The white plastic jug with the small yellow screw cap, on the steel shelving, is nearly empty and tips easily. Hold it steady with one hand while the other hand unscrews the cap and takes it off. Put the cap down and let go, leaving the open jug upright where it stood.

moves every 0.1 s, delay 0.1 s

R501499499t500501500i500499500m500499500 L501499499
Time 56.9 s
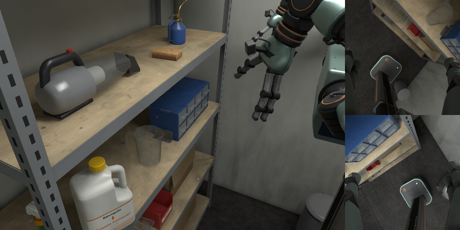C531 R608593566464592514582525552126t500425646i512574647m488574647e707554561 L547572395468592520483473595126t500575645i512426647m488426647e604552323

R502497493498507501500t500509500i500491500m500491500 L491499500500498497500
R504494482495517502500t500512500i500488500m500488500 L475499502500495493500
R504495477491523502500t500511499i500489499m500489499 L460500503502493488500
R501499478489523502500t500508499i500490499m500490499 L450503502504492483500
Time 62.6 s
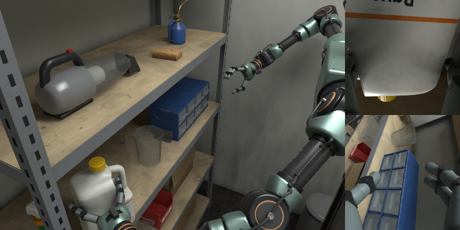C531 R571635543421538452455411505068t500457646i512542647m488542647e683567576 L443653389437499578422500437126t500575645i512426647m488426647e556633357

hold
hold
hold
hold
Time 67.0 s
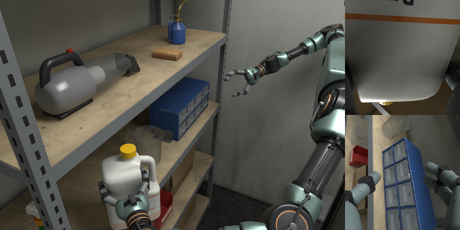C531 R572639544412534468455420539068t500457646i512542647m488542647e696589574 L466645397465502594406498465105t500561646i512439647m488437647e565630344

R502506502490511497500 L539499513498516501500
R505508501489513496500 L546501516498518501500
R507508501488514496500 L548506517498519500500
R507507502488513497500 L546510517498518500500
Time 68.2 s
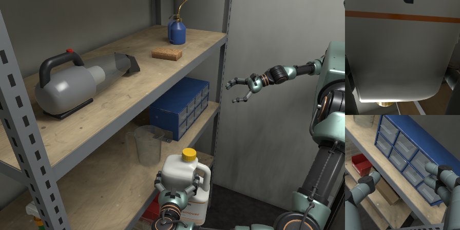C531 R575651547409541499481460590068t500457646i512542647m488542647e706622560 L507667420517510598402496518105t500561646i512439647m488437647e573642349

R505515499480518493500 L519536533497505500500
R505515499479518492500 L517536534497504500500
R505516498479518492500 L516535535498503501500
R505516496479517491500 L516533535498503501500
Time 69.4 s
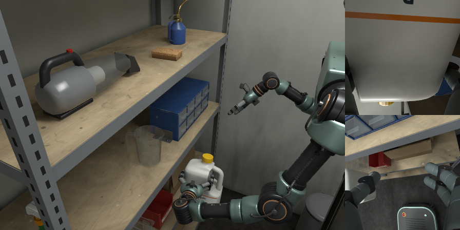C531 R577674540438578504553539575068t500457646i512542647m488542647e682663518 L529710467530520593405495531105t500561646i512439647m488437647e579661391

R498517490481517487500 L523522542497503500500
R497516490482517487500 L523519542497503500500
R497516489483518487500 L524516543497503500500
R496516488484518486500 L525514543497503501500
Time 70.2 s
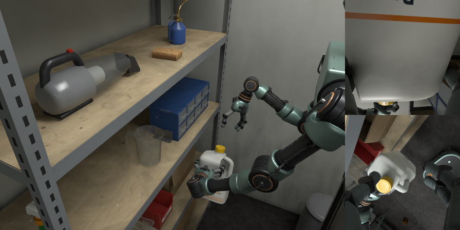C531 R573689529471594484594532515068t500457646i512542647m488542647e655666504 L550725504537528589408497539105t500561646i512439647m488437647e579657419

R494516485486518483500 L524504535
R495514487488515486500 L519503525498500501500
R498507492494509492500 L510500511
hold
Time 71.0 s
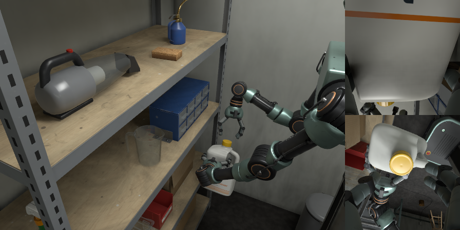C531 R572695524485595473599513491068t500457646i512542647m488542647e647665504 L558727515537530588409496540105t500561646i512439647m488437647e581655426

L499498500
hold
hold
L501498498
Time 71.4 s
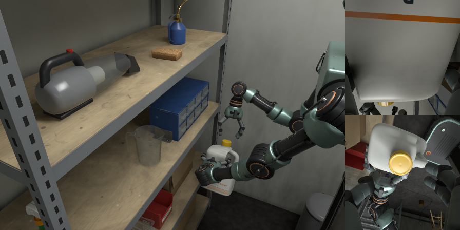C531 R572695524485595473599513491068t500457646i512542647m488542647e647665504 L557727516537531588409496540105t500561646i512439647m488437647e580654426

hold
Rt500502500i500497500m500497500
R498507500500500501500t500505500i500495500m500495500 L501498499499500499500
R496516501i500495500m500495500
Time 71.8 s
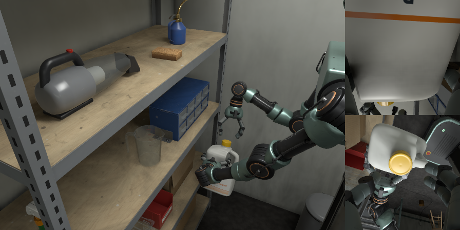C531 R571695524485595473599513491066t500458646i512541647m488541647e647665504 L557727515537531588409496540105t500561646i512439647m488437647e580654426

R496519500t500505500i500496500m500496500
R497517497t500505499i500496500m500496500
R498514495t500502500i500498500m500498500
R499511495
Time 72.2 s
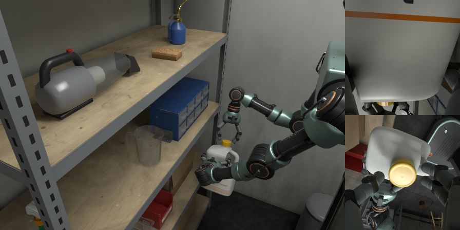C531 R569704524484595473599513491054t500464645i512535647m488535647e648665503 L557727515538531587409497540105t500561646i512439647m488437647e580654426

R500506497t500499500
hold
hold
hold
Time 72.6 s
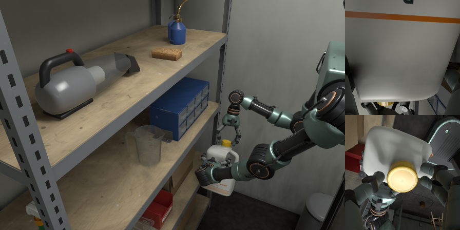C531 R569706523484595473599514491055t500463646i512535647m488535647e648665502 L557727515538531587409497540105t500561646i512439647m488437647e580654426

hold
hold
R501498499
hold
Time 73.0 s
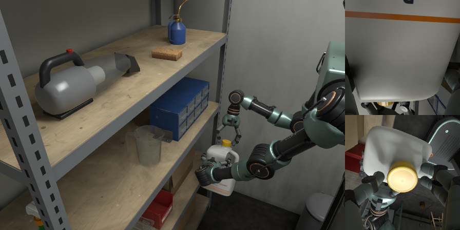C531 R569706523484595473599514491055t500463646i512535647m488535647e648665502 L557727515538531587409497540105t500561646i512439647m488437647e580654426

R501498499
hold
hold
R501500499501501500500t500505500i500495500m500495500
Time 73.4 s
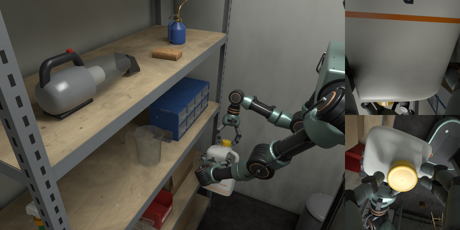C531 R569706523484595473599514491055t500463646i512535647m488535647e648665502 L557727515538531587409497540105t500561646i512439647m488437647e580654426

hold
R501500499501501500500t500505500i500495500m500495500
Rt500505500i500495500m500495500
Rt500505500i500495500m500495500
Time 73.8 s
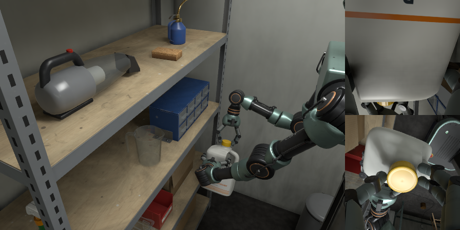C531 R569706523484595474598514490046t500468646i512531647m488531647e648665501 L557727515538531587409497540105t500561646i512439647m488437647e580654426

Rt500500499i500495500m500495500
Rt500499500i500495500m500500499
R501499499500499500500t500502500i500499500m500499500
R501499499501495501500t500515497i500492498m500491498
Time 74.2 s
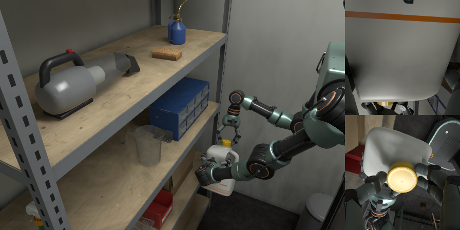C531 R569706523484595474599514490043t500468646i512526647m488529647e648665501 L557727515538531587409497540105t500561646i512439647m488437647e580654426

R500499499502491503500t500527491i500484495m500481495
R501499499502487504500t500533486i500477491m500475491
R501499499502485504500t500531487
R502499499503481505500t500531487i500477492m500474491
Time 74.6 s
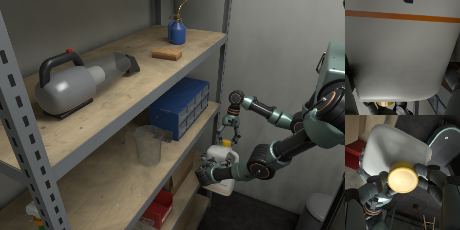C531 R569706523484595474598518504038t500472645i512524646m488528646e648665501 L557727516537531588408496540105t500561646i512439647m488437647e580655426

R502498499504476507500
R502498499506464510500
R502498499508453512500
R502498499509448513500
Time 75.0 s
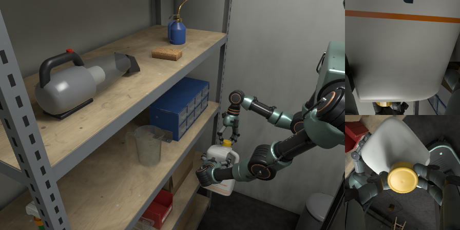C531 R569706523484595474586527544037t500472645i512524646m488527646e648665501 L557727516537531588408496540105t500560646i512439647m488437647e581655426

R502498499509448514500
R502499500509448514500
R503499500509448514500
R503499500509448513500
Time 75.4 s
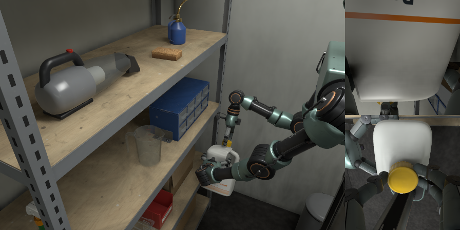C531 R569706523483595474526530592037t500472645i512524646m488528646e648665501 L557727516537531587409496540105t500560646i512439647m488437647e580655426

R502499500509449513500 L499497498500500499500
R502498500509449513500
R502499501509448514500
R502499501509449514500
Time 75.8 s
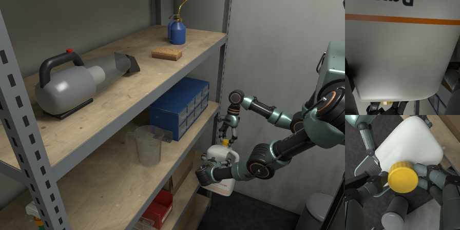C531 R569706523484595473443513581037t500472645i512524646m488528646e648665501 L557727516537531588409496540105t500561646i512439647m488437647e580654426

R502499501510450514500
R502498501510450514500
R502498501509449514500
R501499501509449514500
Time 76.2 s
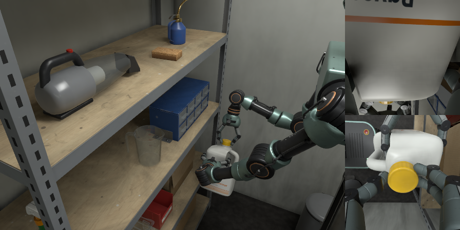C531 R569706523484595474405492531037t500472645i512524646m488528646e648665501 L557727516537531588408496540105t500561646i512439647m488437647e580654426

R501499501510449514500
R501499501510449514500
R501498500509449513500
R501498501509448513500
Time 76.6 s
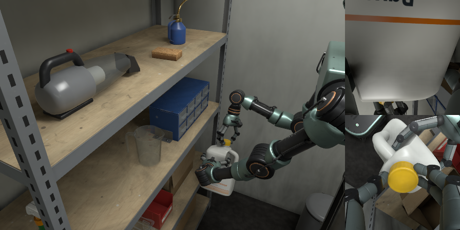C531 R569706523483595474413473458037t500472645i512524646m488528646e648665501 L557727516537531588408497540105t500561645i512439647m488438647e580654426

R500499501509449513500
R500499501510450514500
R500499501510449514500
R500499501509450514500
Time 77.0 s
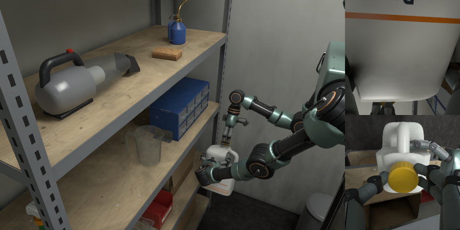C531 R569705523484595473471470409037t500472645i512524646m488528646e648665501 L557727516537531588408497540105t500561645i512440647m488438647e580654426

R500498501509448514500
R500498500510448514500
R500498500509453513500
R501497500506469509500
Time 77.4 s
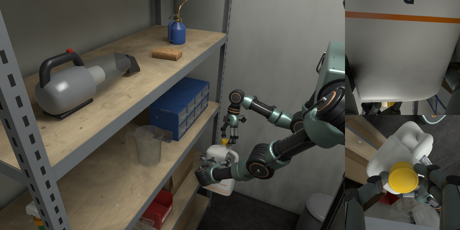C531 R569705523484595474552486416037t500472645i512524646m488528646e648665501 L557727516537530588408497540105t500561645i512440647m488438647e579654426

R501496500
R501496500
Rt500525491i500482494m500478493
Rt500522493i500485496m500480495
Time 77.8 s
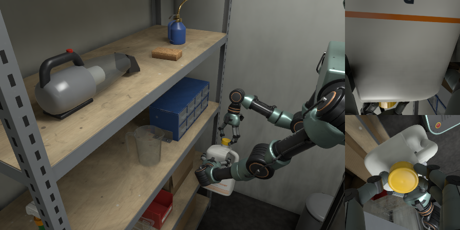C531 R569704523484595474561489422037t500472645i512524646m488528646e648665502 L557727515538530588409497540105t500561645i512440647m488438647e579654426

hold
R501498500m500480494
R502493501
R503486502
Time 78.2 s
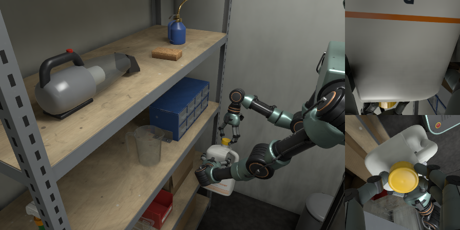C531 R570704524484595474561489422038t500472645i512525646m488528647e648665502 L557727515538530588409497540105t500561645i512440647m488438647e579654426

R502478504500500501500
R500472504499501503500 L500498497
R493463501497502507500 L493497485501499500500
R486456497495503511500 L485496470502498500500
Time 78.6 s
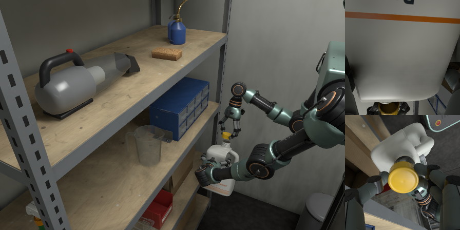C531 R569694525481594473561490421038t500472645i512525646m488528647e647665504 L557727515538530588409497540105t500561645i512440647m488438647e580654426

R482451495494504513500 L477496456502497500500
R481449494493504514500 L473496449503496500500
R481449495493504514500 L472495447504495499500
R482450496493504513500t500523492i500483494m500479493 L473494448503495499500
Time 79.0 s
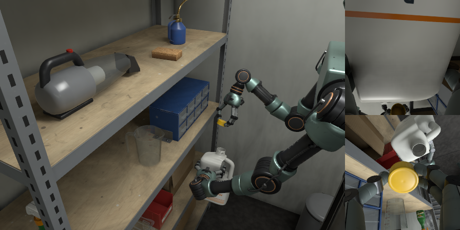C531 R560671523459585466557495418038t500472645i512525646m488528647e644663512 L545725494532526591406495535105t500561645i512440647m488438647e581660411

R483448495493504512500t500522493i500484495m500479494 L472490448503494500500
R485448495493503511500m500480494 L473487449504494500500
R486448494494503511500 L474482451504494500500
R487448494494502510500 L474477453504494499500
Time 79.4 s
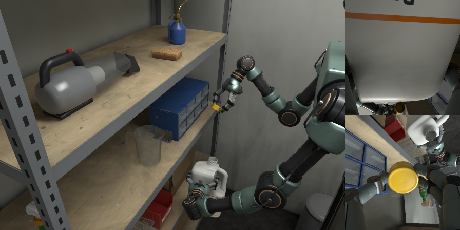C531 R552649521444574461554496416038t500472645i512524646m488528647e637660518 L533721472524522595404494526105t500561645i512440647m488438647e580661396

R489447493493502509500 L475472454503495499500
R492447493494501508500 L475469456503496499500i500530501m500528501
R494447492494501507500 L478467457503496499500
R495445492494501507500 L480464457503496499500
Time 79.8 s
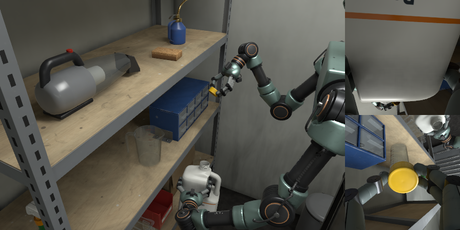C531 R548629519436564457553495415038t500472645i512524646m488528647e630656522 L523710456519518597402494520106t500561645i512440647m488438647e579660385

R498446492495501507500 L482463458503497499500
R500446492495501507500 L483462458503498499500
R500446493495502506500 L484460459502498499500
R499447495495502506500 L486459461502498499500
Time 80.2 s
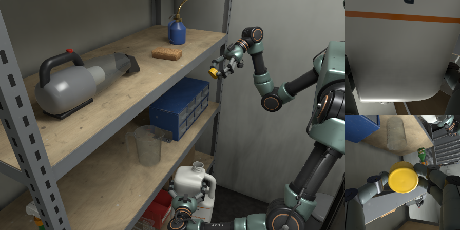C531 R546603515429553454551493414038t500472645i512524646m488528647e617644528 L513693435514514598401494515106t500561645i512439647m488438647e578654365

R494447499495504505500 L487456462503498499500
R488450505495507504500 L487455464
R478456513495509501500 L486453466502498499500
R468466520496510497500 L485452469503498499500
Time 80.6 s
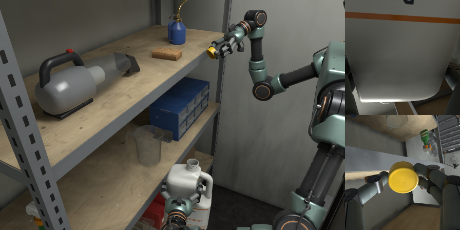C531 R540582517423547457543489411038t500472645i512524646m488528647e606631532 L507674419512511599401495513106t500561645i512439647m488438647e575644350

R461478524497511493500t500523492i500483494m500479493 L483452472503497499500
R457486526498512490500t500526490i500481493m500477492 L479451473503495499500
R455493526500512486500t500529488i500479492m500474491 L473456474503492499500
R456496523501512484500t500531488i500478493m500473491 L467462476503490499500
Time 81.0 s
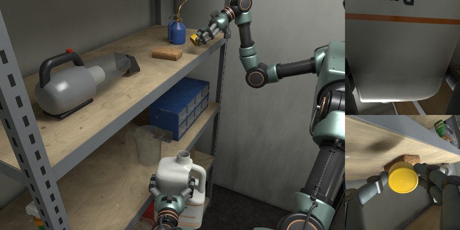C531 R524576526424555466529482406037t500472645i512524646m488528646e598618531 L499657409507508599400496507106t500561645i512439647m488438647e573635342

R461497517502513482500 L460470478503486500500
R467498512503513481500 L455478479503483500500
R476498507504513481500 L451486480503480500500
R485499504506512481500 L449493483503479499500
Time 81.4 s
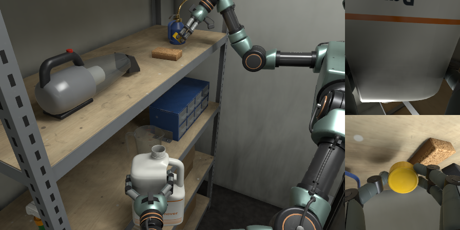C531 R507575532437575480507479402037t500472645i512524646m488528646e590597528 L479646399485504599401496485106t500561645i512439647m488438647e568629341

R494500504507512481500 L449498486503478499500
R501501505507511481500 L448500489503477499500
R510503506508510482500t500528489i500480493m500475492 L453501492502478499500
R516504508508509482500t500522493i500485495m500480494 L456501495502479499500
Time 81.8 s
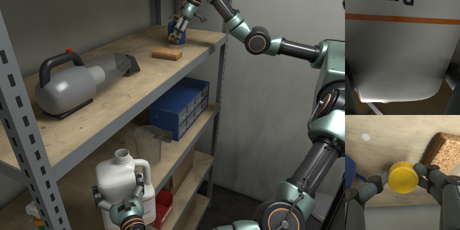C531 R505577535462593499484492402037t500472645i512524646m488528646e589572521 L453647392452500588412499452106t500561645i512439647m488438647e560631350

R515509507506507485500 L467504497501484500500
R512515505503504490500 L480509498501489500500
R508517503500502494500 L491513500
R505515502499500497500 L499513501
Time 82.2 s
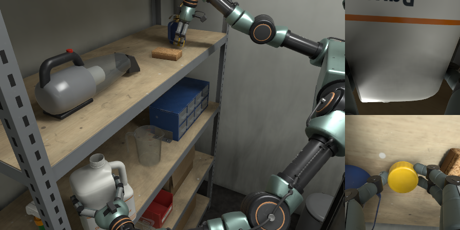C531 R509582537479598506477501403038t500472645i512524646m488528646e590564518 L442651390437499578422500437106t500561645i512439647m488438647e556632357

R504509501 L502507502
hold
R505499499500500500500
L504497500
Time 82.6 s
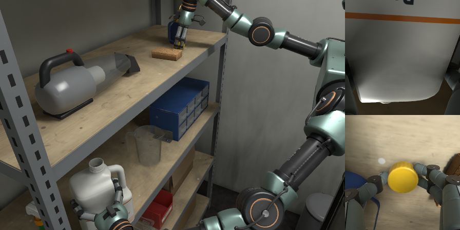C531 R509585537480598505477501403038t500472645i512524646m488528646e590566519 L441653390437499578422500437106t500561645i512439647m488438647e554632359

R504499500
hold
hold
hold
